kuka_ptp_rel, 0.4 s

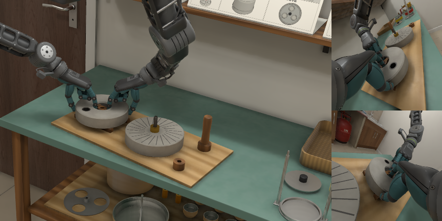R joints 32 3 -65 41 88 -67 -113, 362 31 53, -10 13 -99, -60 78 17, 32, tips 15 18 124, 14 87 125, 6 44 64, -10 42 57. L joints -20 33 -33 95 56 -20 -50, 282 134 55, 9 -13 -99, -60 78 -16, 32, tips 15 -19 124, 15 -88 126, 6 -43 66, -10 -41 58. Torso joints 628. Base. Camera -950 -1010 927, 74 49 -46, 58 -81 8

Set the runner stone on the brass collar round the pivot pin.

R: PTP_REL {A1 -3.11, A2 12.87, A3 -0.79, A4 24.14, A5 -0.70, A6 4.30, A7 16.69}
R: GRIP(17.4)
R: SET_middle({middle_x 0.0, middle_y 1.0, middle_z -0.6})
L: PTP_REL {A1 1.88, A2 5.26, A3 -0.59, A4 7.88, A5 0.99, A6 -7.26, A7 0.86}
L: GRIP(17.0)
L: SET_middle({middle_x 0.0, middle_y -1.0, middle_z -0.5})
L: SET_ring({ring_x 0.0, ring_y -1.0, ring_z -2.0})
